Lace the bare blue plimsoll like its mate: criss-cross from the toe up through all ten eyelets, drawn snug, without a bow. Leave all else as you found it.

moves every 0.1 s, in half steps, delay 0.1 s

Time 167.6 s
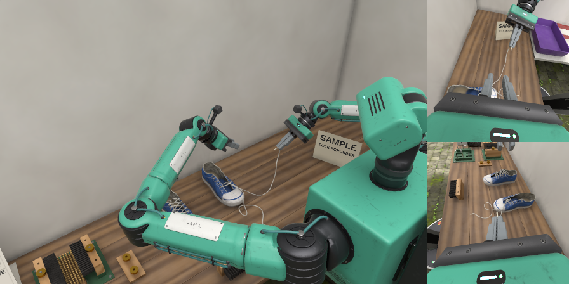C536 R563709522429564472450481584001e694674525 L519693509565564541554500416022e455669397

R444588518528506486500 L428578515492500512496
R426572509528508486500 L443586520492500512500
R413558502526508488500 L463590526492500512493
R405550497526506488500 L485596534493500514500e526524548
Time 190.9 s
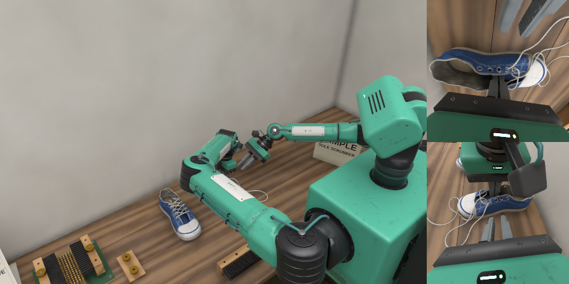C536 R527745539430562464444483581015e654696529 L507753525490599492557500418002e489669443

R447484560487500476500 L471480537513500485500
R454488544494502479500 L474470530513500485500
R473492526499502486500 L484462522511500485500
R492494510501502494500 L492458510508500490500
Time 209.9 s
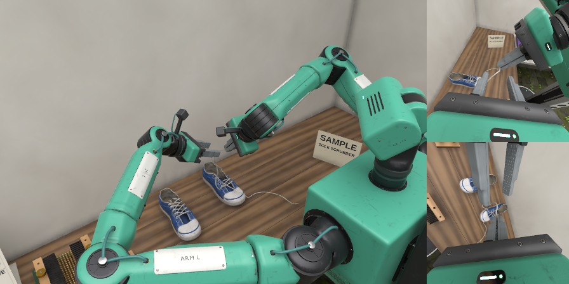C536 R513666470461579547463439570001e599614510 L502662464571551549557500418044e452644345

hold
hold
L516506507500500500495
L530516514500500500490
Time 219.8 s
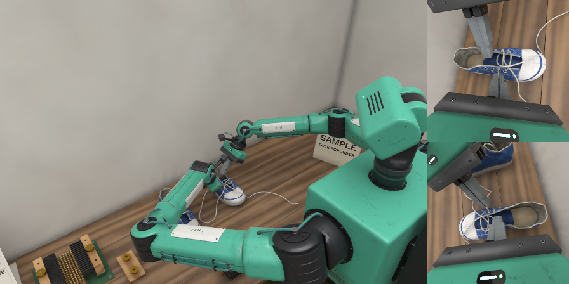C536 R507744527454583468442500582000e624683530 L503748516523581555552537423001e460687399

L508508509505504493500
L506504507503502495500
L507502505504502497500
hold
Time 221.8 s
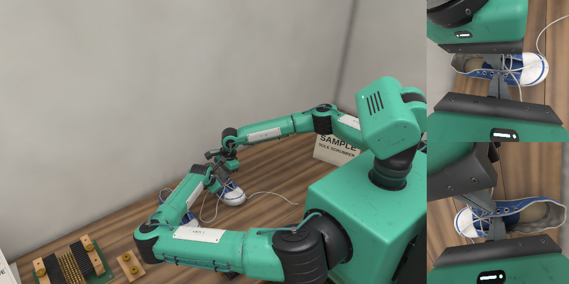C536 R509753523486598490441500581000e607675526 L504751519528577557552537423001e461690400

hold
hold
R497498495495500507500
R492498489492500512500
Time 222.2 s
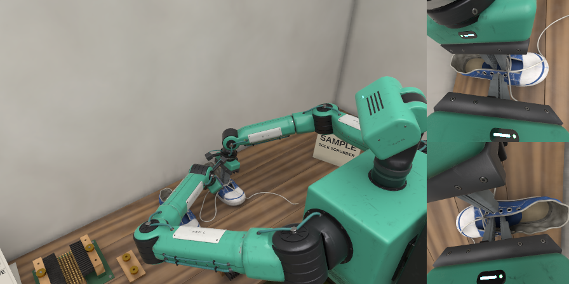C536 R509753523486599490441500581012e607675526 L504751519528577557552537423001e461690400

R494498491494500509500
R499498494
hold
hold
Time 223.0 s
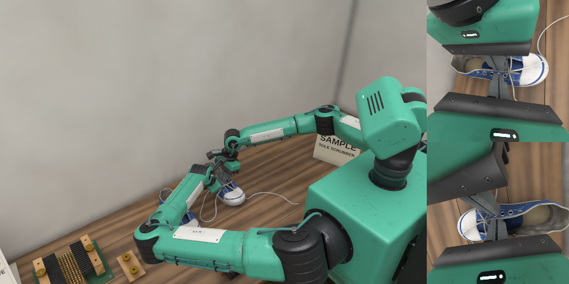C536 R508753521480597486441500581002e609677526 L504751519528577557552537423001e461690400

R502498500
hold
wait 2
L502498500500500500511
hold
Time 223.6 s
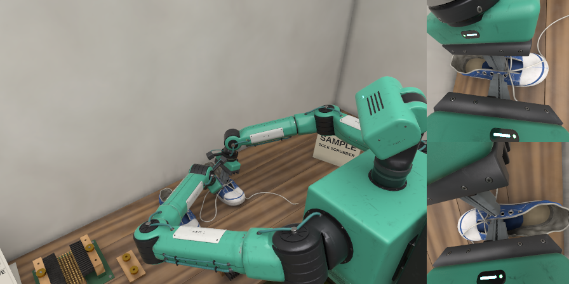C536 R508753521480597486441500581001e609677526 L504751519528577557552537423001e461690400

hold
hold
R502498500502500498500 L503500495500500498500
R504498501508500488500 L494494483505502493500
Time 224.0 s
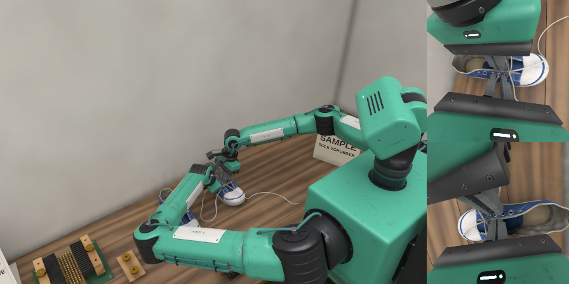C536 R508753521480597486441500581001e609677526 L504750519528577557552538423012e461690400

R509498502514500479500 L484488471507506486500
R511498504519500474500 L471482467506508478500
R511498504521500473500 L466482474502508471500
R509498506521500473500 L464482483499506467500
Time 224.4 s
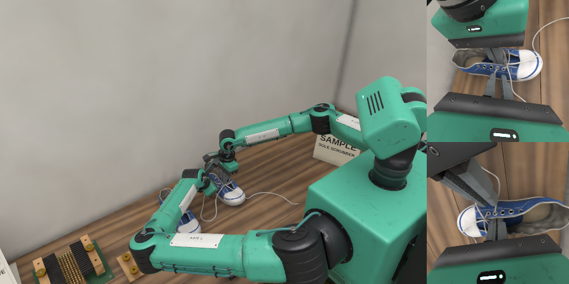C536 R509753522494600495441500581001e603673524 L500749514538572558553534423012e459692392

R508496509519500474500 L463482489495506468503
R501494514 L458482505492506471500
R488494523 L454480524486504474493
R480492533495500507500 L455482548481502486500
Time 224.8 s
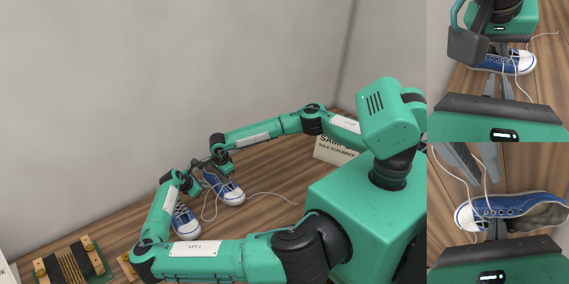C536 R510753524511599507441500581001e593670518 L491745512556563554556518419015e460696390

R475486536491500514500 L459484566477500497493
R477476537490500519500 L471488559480498502500
R482466530489500517500 L482490541484498503500
R489460517492500512500 L490494519
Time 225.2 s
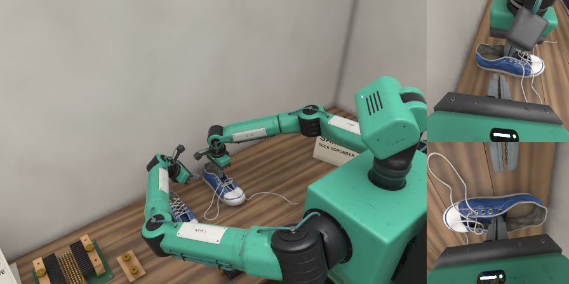C536 R504750532502600501441500581001e593671518 L482743525561567543557502418004e467692409

R497462505496500509500
R502476500497500505500
hold
R502500500
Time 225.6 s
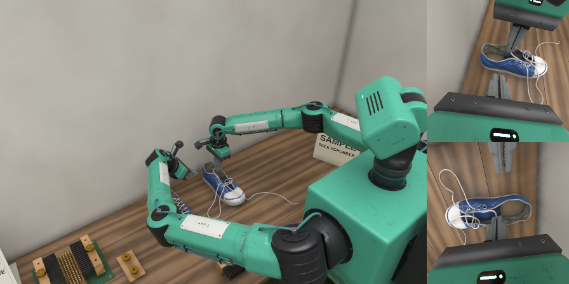C536 R503743535496600497441500581001e595669520 L480742527560569541557500418004e469690414

hold
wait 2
L504496499
R504498499
hold
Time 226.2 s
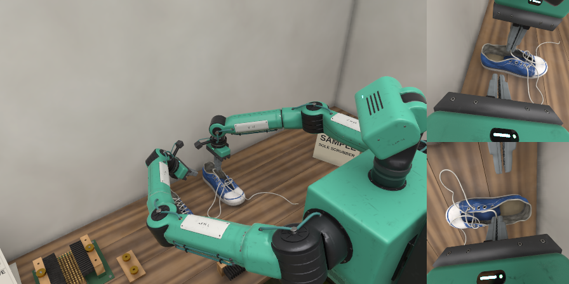C536 R502744535496600497441500581001e595669520 L480742527560569541557500418004e469690414

R504498499
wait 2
R517488484498506502500 L516494509492500512500
R534478466497514507500e543482530 L529490521484500522500
R553468452496522511500 L539486529481500526500
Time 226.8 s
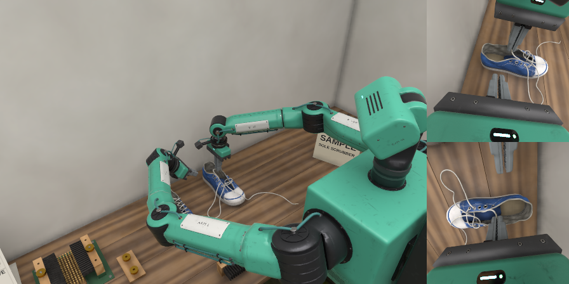C536 R504743533496600497443500582001e597669521 L481742528558571540557500418004e469688415

R565462439492526512500 L541488530479500529500
R564456436492526510500 L541492528479500529500
R555456440494524509500 L538498527479500529500
R539458451495518507500 L534520526481500526500
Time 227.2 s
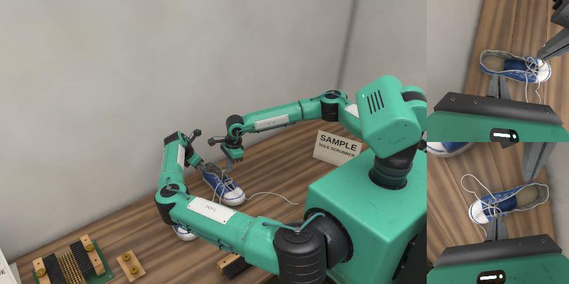C536 R516736522487599495458499591001e615663530 L489740535541587528557500418004e474679426

R527460464495512505500 L534544524484500524500
R519462472497510505500 L531562520488500519500
R515464474499508504500 L526566515491500514500
R513464475499508504500 L516558509494500509500
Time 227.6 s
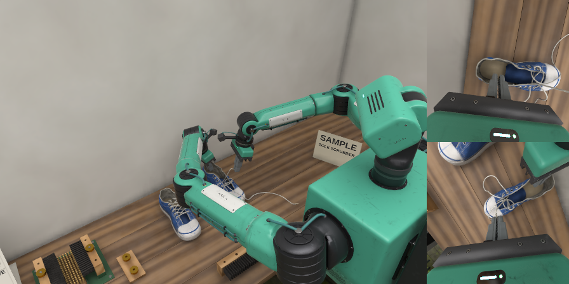C536 R523727513481598494469500595001e624658533 L496749540525595517557500418004e487678439

R515462474499508504500 L508548500497500507500
R519454472499508504500 L504538497
R522446467499510504500e517472503 L501530496
R527430464499512504500e525460503 L501518496
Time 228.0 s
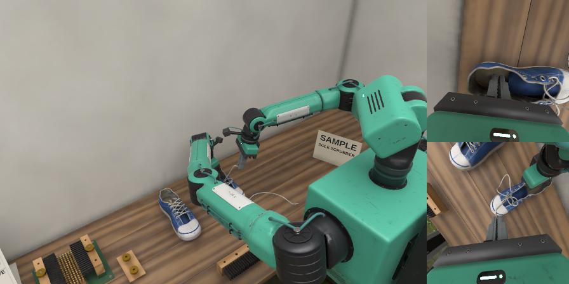C536 R526719508477597495475499597001e628654534 L499760542520597514557500418004e495683444

R532418459499512504500e529456502
R536414458497514505500e531454500
R536410458499514504500e528454498
R536410458499514504500e526456497
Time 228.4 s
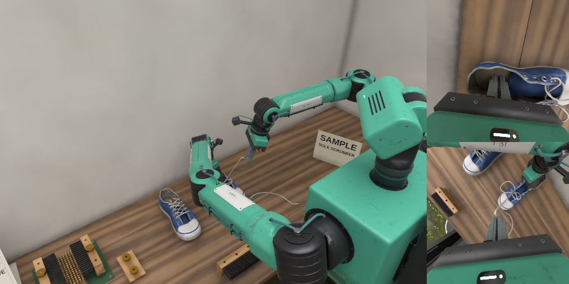C536 R533702499473596496485499599001e635644535 L499761542520597514557500418004e496684444

R536412458499514504500e523454493
R538410457499514504500e525450491
R538410457499514504500
R536412458498514502500
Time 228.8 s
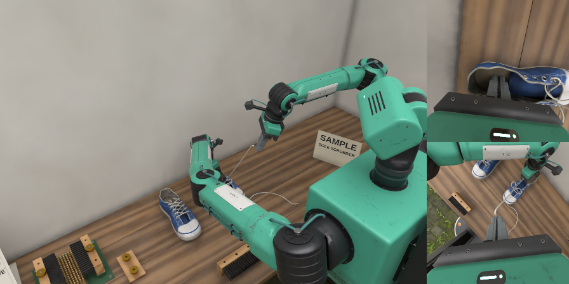C536 R541682490469595499496499600001e641633533 L498762542520597514557500418004e496684444

R535416460498512502500
R528430468499510504500
R522452477498508502500
R512474487
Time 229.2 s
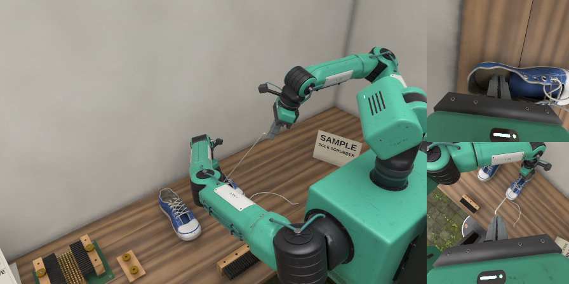C536 R549665482466594502505500600001e645623530 L498762542520597514557500418004e496684444

hold
hold
hold
hold
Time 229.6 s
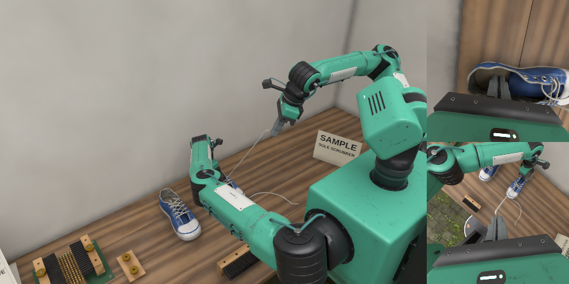C536 R550662481466594502507500600001e646622530 L498762542520597514557500418004e496684444

hold
R498500498
R496500499
hold
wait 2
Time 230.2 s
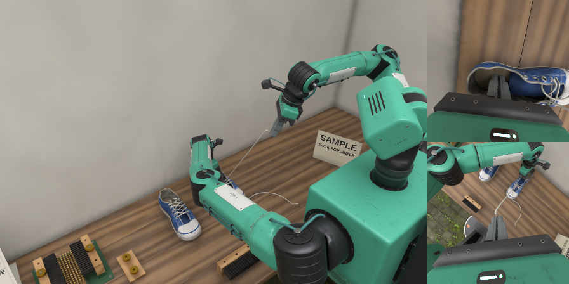C536 R550662481466594502507500600001e645622530 L498762542520597514557500418004e496684444

hold
R487520499500502498500 L501488496
R475546497499506496500 L501462496
R460570494499508494500e451516502 L494428491503500495500
R451584492501510494500 L484408481506500491500
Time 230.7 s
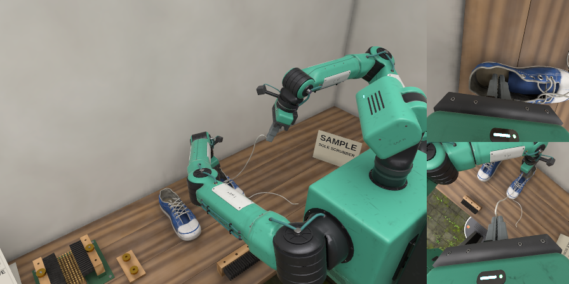C536 R546669481468595502510501600001e642623530 L499757542520597514557500418004e494682443

R447592491500510492500 L474402473510500488500
R447594491498510492500 L468410466509500486505
R450594494498510492500 L460422457511500483500
R450594496500510492500 L452432447511500483508
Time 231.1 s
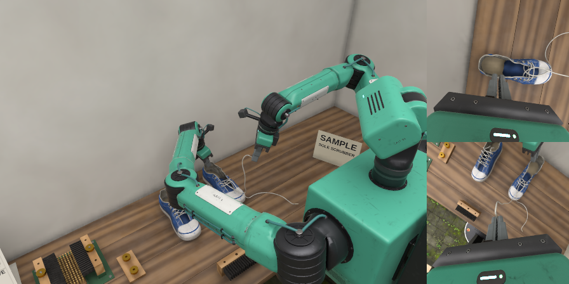C536 R534689480475597504517501598001e627629530 L492737536529594520557500418008e479674433

R450594494500510492500 L447440440511500483500
R456594495498512492500e438546486 L444444438511500483505e448492429
R482588502498520492500 L444448438511502483500e456492434
R512576508499530494500 L449448441511502483500
